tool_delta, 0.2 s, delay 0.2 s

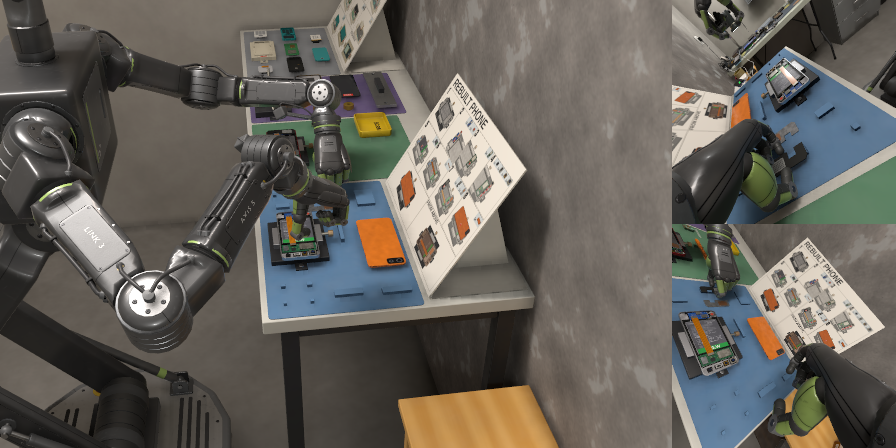R -34 725 1041, 0 100 0, 79 0 62, 25, tips 17 19 107, 17 74 108, 6 43 74, -10 41 66, -22 40 59. L -33 865 1393, 0 100 0, -13 0 99, 10, tips 18 -29 107, 18 -64 108, 6 -44 67, -10 -40 59, -21 -40 54. Base. Camera 868, 0 56 83, 100 1 0

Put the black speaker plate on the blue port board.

R500500500500500500501t500500500i500500500m500500500r500500500l500500499 L509486466501500500490t500494498i501507497m500499497r500499498l500499498 B500500500
